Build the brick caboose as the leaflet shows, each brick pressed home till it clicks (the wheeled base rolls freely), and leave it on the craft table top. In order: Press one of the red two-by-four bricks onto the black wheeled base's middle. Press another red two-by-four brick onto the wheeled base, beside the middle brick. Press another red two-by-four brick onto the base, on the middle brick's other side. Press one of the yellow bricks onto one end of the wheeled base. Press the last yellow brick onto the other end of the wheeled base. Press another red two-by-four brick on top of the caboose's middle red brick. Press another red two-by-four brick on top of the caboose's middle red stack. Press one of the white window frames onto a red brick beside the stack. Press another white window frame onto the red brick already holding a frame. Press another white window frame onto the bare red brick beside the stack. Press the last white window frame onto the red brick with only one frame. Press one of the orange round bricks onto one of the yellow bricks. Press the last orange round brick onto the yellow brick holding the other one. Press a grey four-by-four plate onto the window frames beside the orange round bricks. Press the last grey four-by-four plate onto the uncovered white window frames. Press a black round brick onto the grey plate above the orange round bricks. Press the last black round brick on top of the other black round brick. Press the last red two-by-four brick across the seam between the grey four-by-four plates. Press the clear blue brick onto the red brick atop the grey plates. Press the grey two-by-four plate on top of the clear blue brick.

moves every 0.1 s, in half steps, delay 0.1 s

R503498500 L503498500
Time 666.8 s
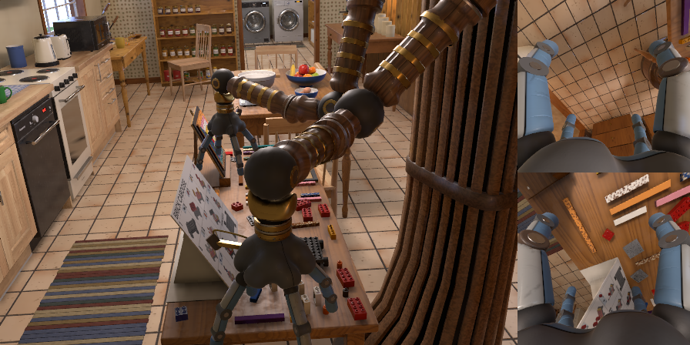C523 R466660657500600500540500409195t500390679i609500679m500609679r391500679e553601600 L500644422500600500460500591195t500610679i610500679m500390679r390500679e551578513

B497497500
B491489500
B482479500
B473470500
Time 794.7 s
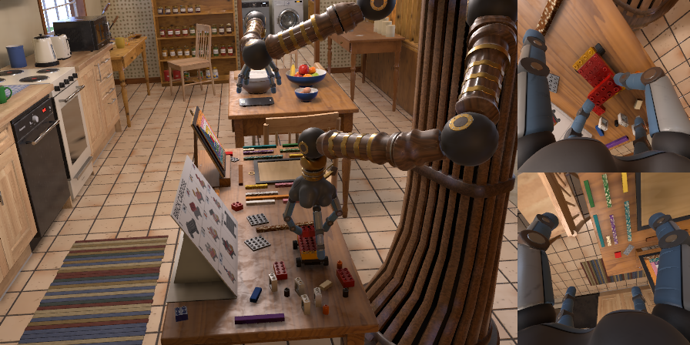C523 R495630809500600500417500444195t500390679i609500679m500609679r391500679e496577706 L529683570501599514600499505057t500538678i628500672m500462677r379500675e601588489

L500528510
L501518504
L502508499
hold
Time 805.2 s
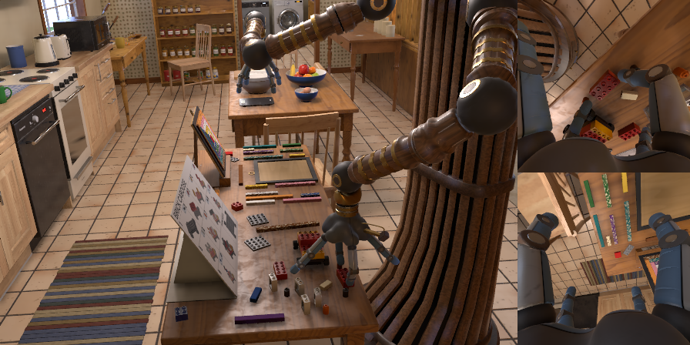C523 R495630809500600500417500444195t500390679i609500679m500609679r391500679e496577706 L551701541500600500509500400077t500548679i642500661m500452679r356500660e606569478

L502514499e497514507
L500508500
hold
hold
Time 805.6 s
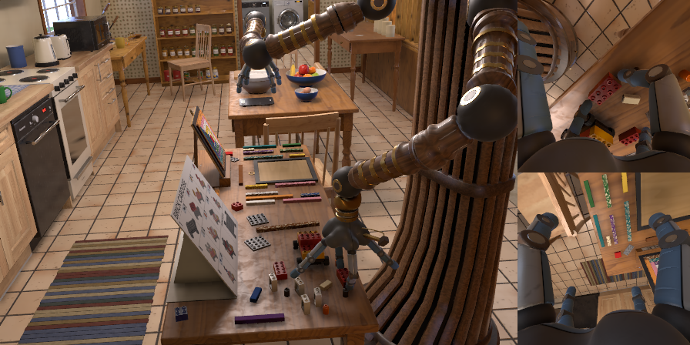C523 R495630809500600500417500444195t500390679i609500679m500609679r391500679e496577706 L550703541500600500510500400077t500548679i642500661m500452679r356500660e606571478

L503500498t500498500i504500496m500503500r498500498
Lt500492500m500508500
Lt500498500m500501500
Lt500493498i503500498m500510497r499500499
Lt500498500i505500496m500502500r497500497
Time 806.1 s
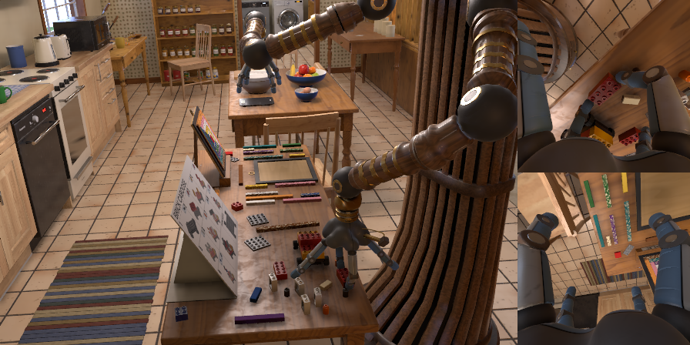C523 R495630809500600500417500444195t500390679i609500679m500609679r391500679e496577706 L551703541500600500510500400068t500544679i641500662m500456679r357500661e606571478

Lt500496501m500504501
Lt500500501m500501500
Lt500491496i498500501m500514494r499500499
Lt500483492i495500505m500526488r502500502
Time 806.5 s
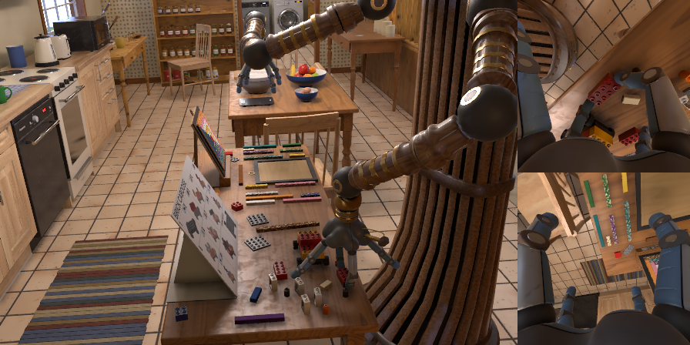C523 R495630809500600500417500444195t500390679i609500679m500609679r391500679e496577706 L551703541500600500510500400062t500541679i645500659m500460679r358500661e606571478

Lt500481491i491500507m500527487r506500505
Lt500481491i492500506m500528487r507500506
L503494500t500479490i492500506m500530486r508500506
L503490500i492500505r506500504
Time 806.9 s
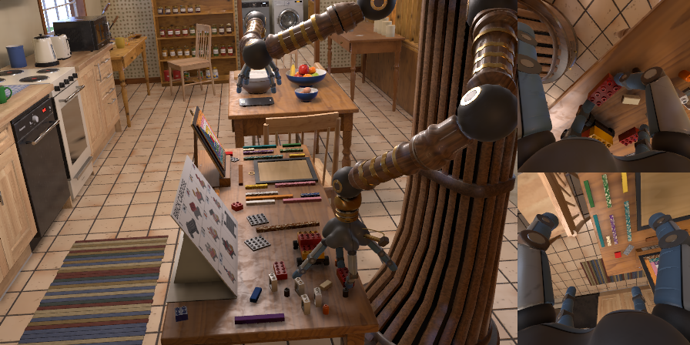C523 R495630809500600500417500444195t500390679i609500679m500609679r391500679e496577706 L551703541500600500510500400057t500539677i635500667m500462677r365500667e606570478

L502484499t500479491i492500505m499530486r505500504
L502476499
L502468499i493500504r505500503
L503464500
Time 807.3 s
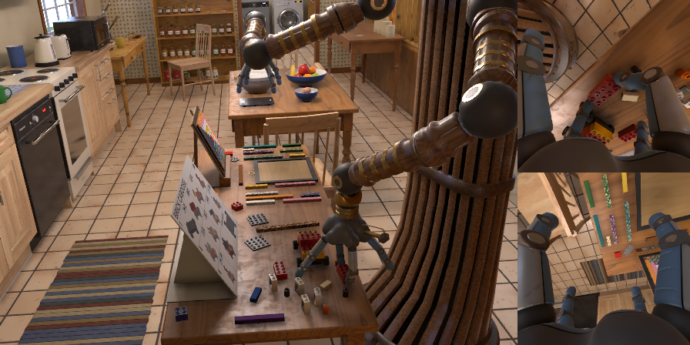C523 R495630809500600500417500444195t500390679i609500679m500609679r391500679e496577706 L551699541500600500510500400057t500539678i627500672m500462677r371500671e607567477

L503464500
L502466499i496500502m500530486r503500501
L503474500
L502484499r503500502
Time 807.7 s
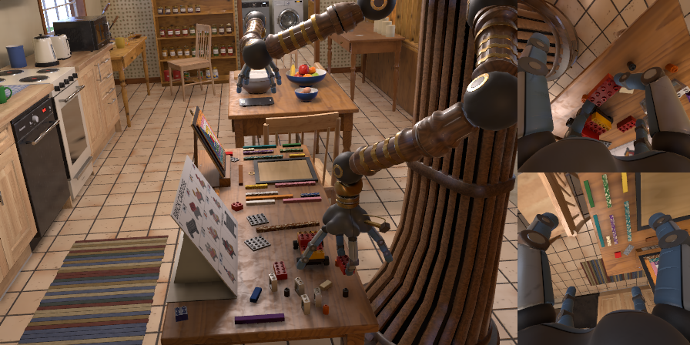C523 R495630809500600500417500444195t500390679i609500679m500609679r391500679e496577706 L551692541500600500510500400057t500539678i621500675m500462677r376500673e608563475

L502492499i498500501r505500502
hold
Li498500501r502500501
Lr504500501
